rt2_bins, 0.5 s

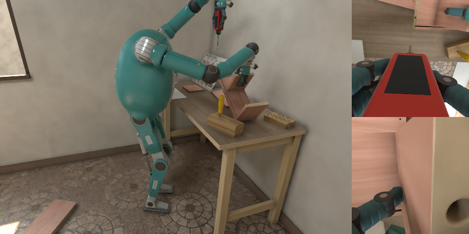R 528 2 974, -11 42 -90, 32 -84 -43, 11, tips 0 -14 144, 12 14 147, -12 14 147. L 394 106 1297, -1 -3 -100, 40 -92 3, 35, tips 0 25 144, 12 -27 146, -12 -27 146. Base. Camera 234 -1325 1325, -6 91 -41, 100 7 1

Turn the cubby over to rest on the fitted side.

0 139 123 143 184 145 84 255 128 128 128 128 128 128 128 128 128 128 128 128 128 128 128 215 128 128 128 128 128 128 128 128 128 128 128 128
